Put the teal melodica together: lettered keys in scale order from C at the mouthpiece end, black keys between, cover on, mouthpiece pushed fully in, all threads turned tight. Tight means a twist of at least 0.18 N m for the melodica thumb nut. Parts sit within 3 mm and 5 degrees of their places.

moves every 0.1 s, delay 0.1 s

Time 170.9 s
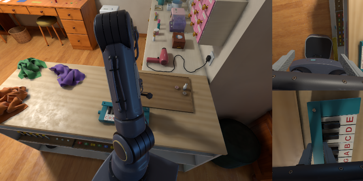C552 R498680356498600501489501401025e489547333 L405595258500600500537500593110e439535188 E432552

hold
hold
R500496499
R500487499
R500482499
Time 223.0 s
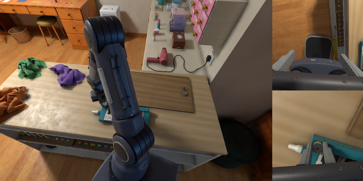C552 R454679361500600501599500516024e481550336 L405595258500600500537500593110e439535188 E432552

R500499499500559501500
R500499499500560501500
R500499499500559501500
R500499499500559501500
R500499499500559500500
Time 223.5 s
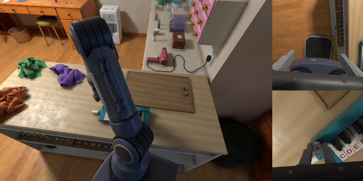C552 R454678361500600500563500422024e474550331 L405595258500600500537500593110e439535188 E432552

R500499499500555500500
R500499499500535500500
hold
hold
hold
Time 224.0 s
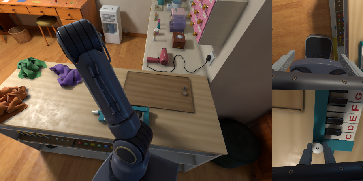C552 R454678361500600500504500400024e467550327 L405595258500600500537500593110e439535188 E432552

R500499499500499500510
hold
hold
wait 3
R502500499500487500500
R502500499500464500500
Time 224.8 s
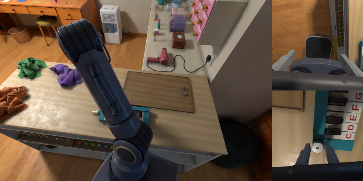C552 R454678361500600500506500400034e467550327 L405595258500600500537500593110e440535188 E432552

R501499499500447500500
R500499499500442500500
R501499499500442500500e520500512
R501499499500441500500
R501499500500441501500
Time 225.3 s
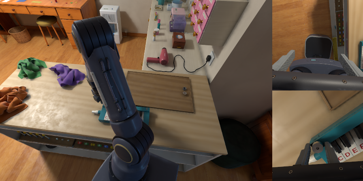C552 R454678361500600500584500446034e475550332 L405595258500600500537500593110e440535188 E432552

R500499499500440501500
R500499499500440500500
R500499499501440500500
R500499499501441500500
R501499499500442500500
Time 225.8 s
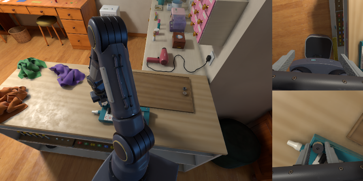C552 R454678361499600501587500550034e483551337 L405595258500600500537500593110e439535188 E432552

R501499499500442500500
R501499499500441500500
R500499499500440500500
R500499499500440500500
R501500499500441500500
